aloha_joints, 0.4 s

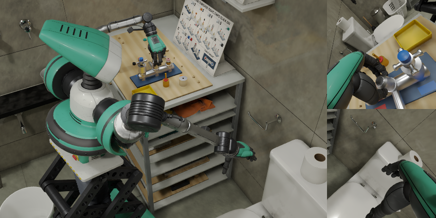R joints 24 147 -51 128 -2 12 124, 361 -468 933, 0 0 -100, 100 0 0, 96, tips 15 -12 123, 21 106 124, 4 106 125, -13 107 122, -28 104 102. L joints 98 52 -83 72 123 -88 -80, 543 251 936, -1 0 -100, 19 98 0, 22, tips 8 -24 124, 25 -60 125, 6 -64 125, -10 -42 56, -22 -41 51. Torso joints 202. Base. Camera -407 -1041 2045, 45 59 -67, 77 -63 -4
[1.702, 0.911, -1.453, 1.265, 2.155, -1.540, -1.394, 0.23, 0.008, -0.024, 0.124, 0.025, -0.060, 0.125, 0.006, -0.064, 0.125, -0.010, -0.042, 0.056, -0.022, -0.041, 0.051, 0.414, 2.563, -0.889, 2.229, -0.035, 0.218, 2.162, 1.00, 0.015, -0.012, 0.123, 0.021, 0.106, 0.124, 0.004, 0.106, 0.125, -0.013, 0.107, 0.122, -0.028, 0.104, 0.102, 0.202, 0.000, 0.000, 0.000]

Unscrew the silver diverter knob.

[1.729, 1.083, -1.501, 1.522, 2.063, -1.217, -0.936, 0.08, 0.023, -0.057, 0.112, 0.020, -0.042, 0.118, 0.005, -0.047, 0.118, -0.010, -0.042, 0.056, -0.022, -0.042, 0.051, 0.415, 2.563, -0.890, 2.231, -0.036, 0.216, 2.161, 1.00, 0.015, -0.012, 0.123, 0.021, 0.106, 0.124, 0.004, 0.106, 0.125, -0.013, 0.107, 0.122, -0.028, 0.104, 0.102, 0.202, 0.000, 0.000, 0.000]
